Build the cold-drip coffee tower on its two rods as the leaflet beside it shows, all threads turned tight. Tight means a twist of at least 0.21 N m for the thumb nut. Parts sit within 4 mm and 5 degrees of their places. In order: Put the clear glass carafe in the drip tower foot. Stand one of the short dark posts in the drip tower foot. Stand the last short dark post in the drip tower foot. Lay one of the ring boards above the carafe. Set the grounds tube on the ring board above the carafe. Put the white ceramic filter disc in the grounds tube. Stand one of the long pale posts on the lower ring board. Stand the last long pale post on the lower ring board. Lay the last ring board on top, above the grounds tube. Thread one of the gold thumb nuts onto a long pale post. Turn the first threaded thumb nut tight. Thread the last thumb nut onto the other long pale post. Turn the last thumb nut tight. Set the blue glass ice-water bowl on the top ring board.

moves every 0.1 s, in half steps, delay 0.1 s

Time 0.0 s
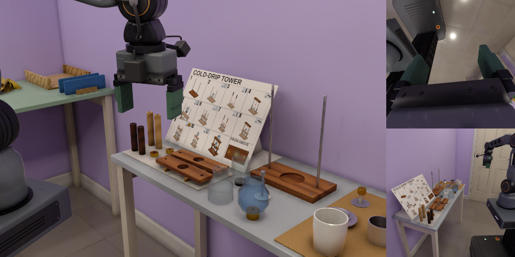C519 R477559437500600500590500456094e396495455

hold
R500494500
R500482500e500482500
R500466500e500464500
R500454500e500456500
R500448500e498458500
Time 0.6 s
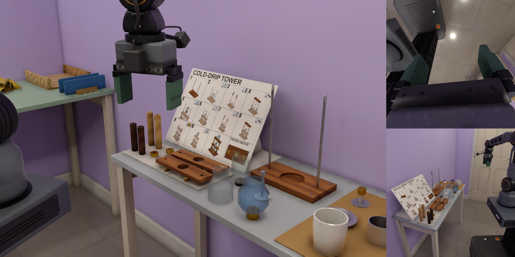C519 R477552437500600500590500456094e395489455

R500452500e500460500
R500460500e500460500
R500468500e502460500
R500480500e502466500
hold
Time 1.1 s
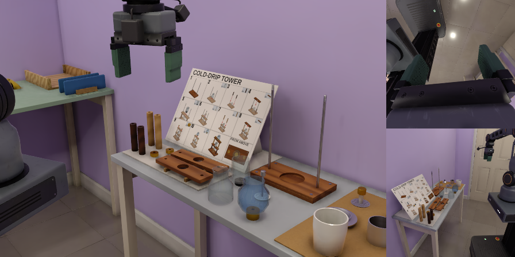C519 R477542437500600500590500456094e396478455

hold
R500500500
hold
hold
B503500497
B511500488
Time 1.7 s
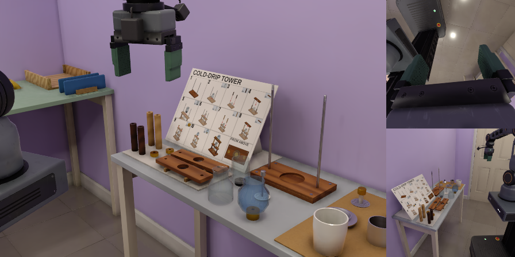C519 R477542437500600500590500456094e396478456

B523499474
B534499460
B544498450
B552497442
R502500500 B557497436
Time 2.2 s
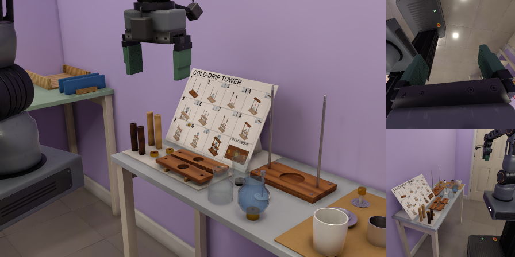C519 R483542439500600500583500444094e408478470

B562496432
B563496430
B563496431
B558496438
B553497442
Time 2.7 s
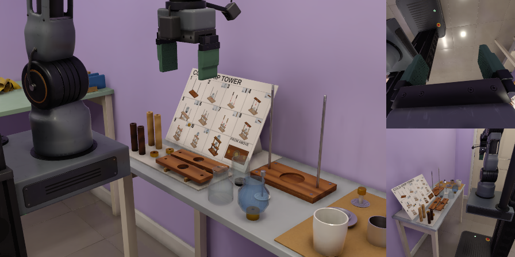C519 R497542440500600500566500425094e432478491

B545498451
B536498462
R498500498 B526499472
B513499487
R498500500
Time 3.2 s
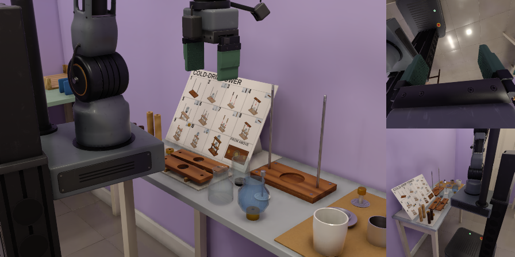C519 R506542440500600500553500415094e447478498

hold
hold
hold
hold
hold
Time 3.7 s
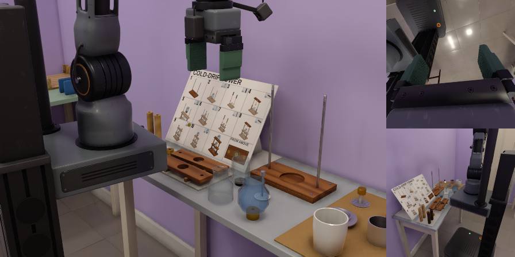C519 R506542440500600500553500415094e447478498

R501514516500500500476 B500500500
R504532534
R505548550
R505560562
R506568570
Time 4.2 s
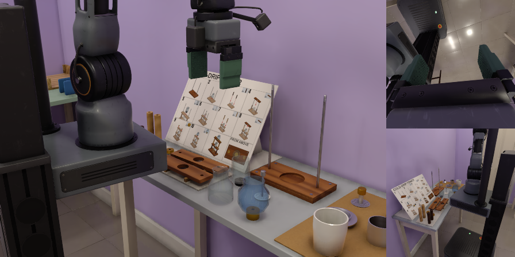C519 R507550448500600500553500415087e445478502

R506570572
R507572574
R506570572
R507572574
R507572574502502500500
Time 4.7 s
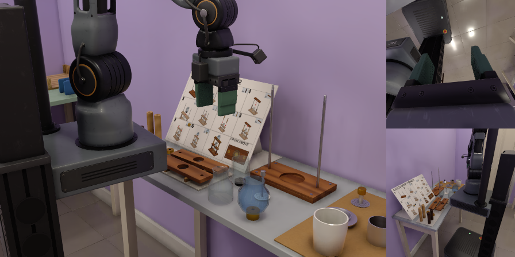C519 R509573471500600499553500415070e445478503

R506572572
R506570572
R506570572
R508572572
R508572572
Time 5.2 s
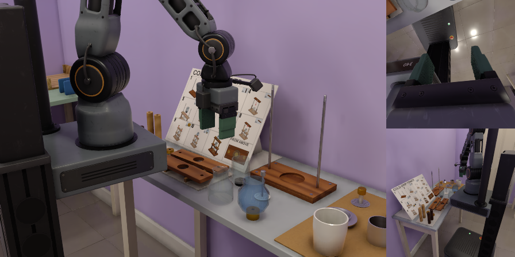C519 R511593491500600500553500415070e456479502

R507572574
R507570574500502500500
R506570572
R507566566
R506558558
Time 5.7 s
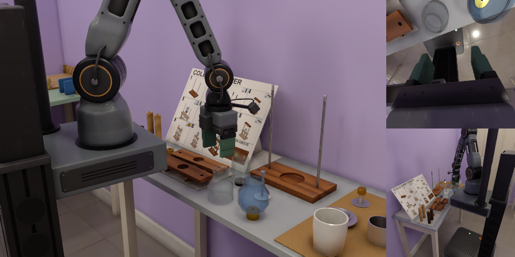C519 R512611509500600499552500414070e476486508

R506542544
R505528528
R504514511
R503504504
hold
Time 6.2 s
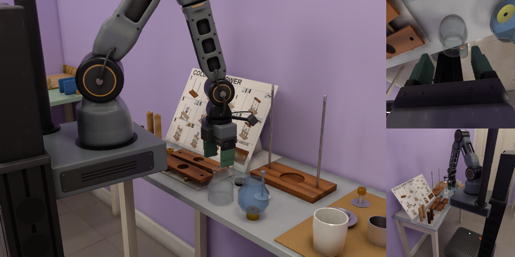C519 R513619517500600500552500414070e483491512

R500498500
R500498498
R502500489500494500500
R505500481500488500500
R507500472500482500500
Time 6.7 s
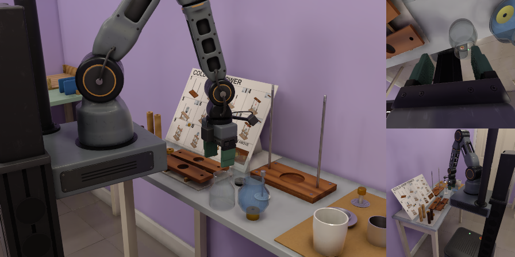C519 R513619516500600500555500416070e483491511

R507500468500480498500
R504500475500484498500
R503498483500490500500
R503498491500494500500
hold
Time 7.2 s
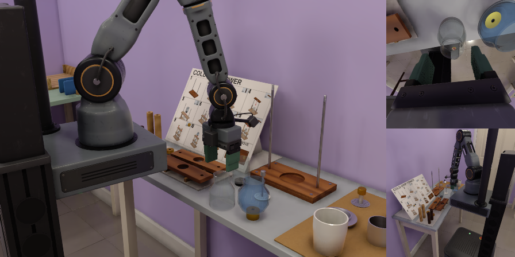C519 R515619509500600500566500425070e483490507

hold
R500516500
R500534500
R500542500
R500544500
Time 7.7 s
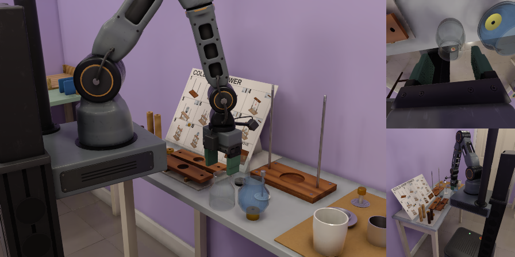C519 R515624509501600500566500425070e489495508

R500536500
R500524500
R500512500
R500504500
hold
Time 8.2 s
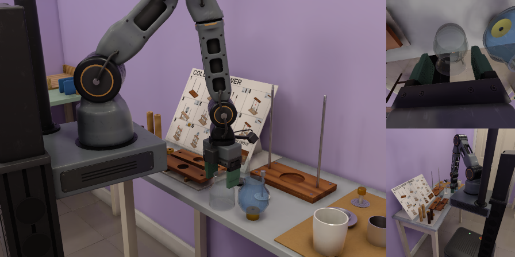C519 R515631509501600500566500425070e494499508

R498500500500500502460
R500500500500500502460
R500500500500500500460
hold
R500498500500500500460
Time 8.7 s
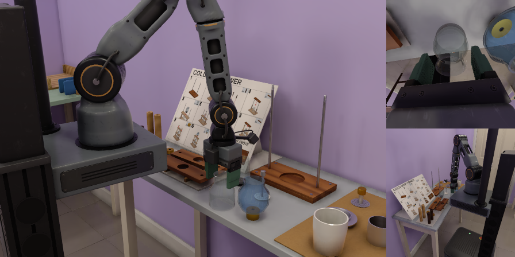C519 R515631509500600500566500425063e494499508

R500500500500500500460
R500500500500500500460
R500500500500500500490
R500500500500500500490
R500500500500500500490
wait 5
R500480500
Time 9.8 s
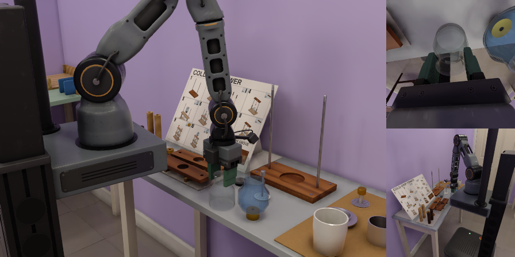C519 R515631509500600500566500425047e494499508

R502456502
R509434505
R518422509
R532416519
R547424526
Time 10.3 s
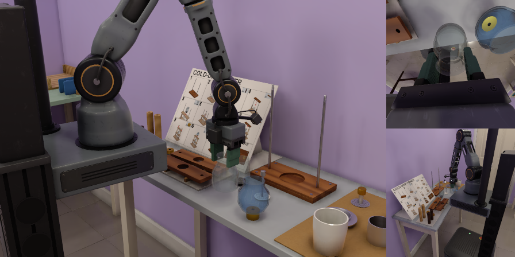C519 R519613512500600500566500425047e479488508

R565448537
R579476545
R586490550
R586498548
R586500548
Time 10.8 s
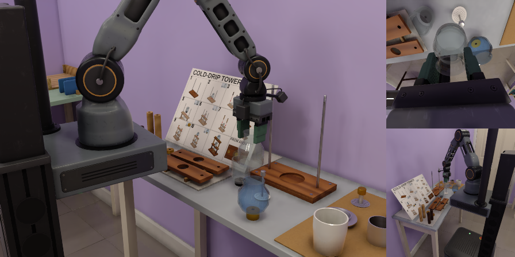C519 R540605524500600500566500425047e485492513

R588502550
R586506548
R581516547
R572538540
R561558534
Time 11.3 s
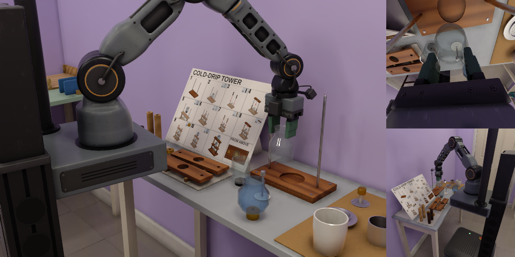C519 R564611538499600500566500425047e499507520

R543564523
R525560514
R511548506
R504536501
R500516498
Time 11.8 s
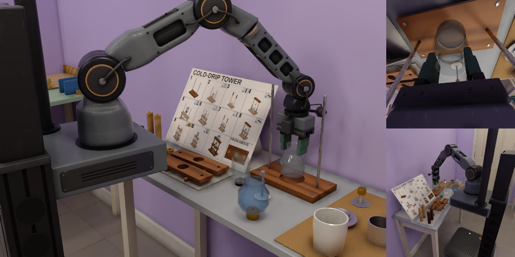C519 R570624541500600500566500425047e507520523

R498504498
hold
hold
R502506500
R502512498
R500514498
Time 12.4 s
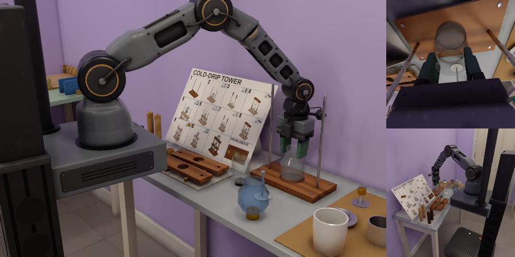C519 R569626540500600500566500425047e508521523

R500512500
R500508500
hold
hold
R500502500500500500512
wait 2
